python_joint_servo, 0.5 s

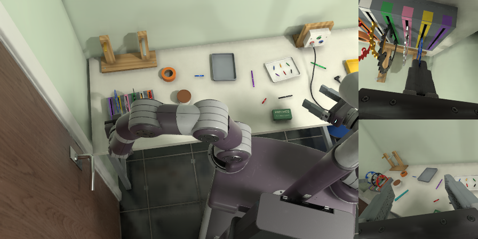R joints 19 -4 62 124 -78 -78 -169, 332 -57 260, 51 83 -21, 81 -55 -22, 94. L joints 100 29 51 83 -87 -52 21, 164 611 114, 74 35 -57, -43 90 -1, 2. Torso joints 741. Base. Camera -344 248 1365, 40 10 -91, 25 -97 0
right.servo_j([0.337, -0.072, 1.074, 2.166, -1.355, -1.363, -2.943])
right.gripper.move(0.094)
left.servo_j([1.746, 0.514, 0.899, 1.445, -1.514, -0.913, 0.364])
left.gripper.move(0.002)
torso.move(0.741)
base.move(0.000, 0.000, 0.000)

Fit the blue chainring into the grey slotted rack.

left.servo_j([1.747, 0.548, 0.909, 1.420, -1.499, -0.914, 0.338])
left.gripper.move(0.000)
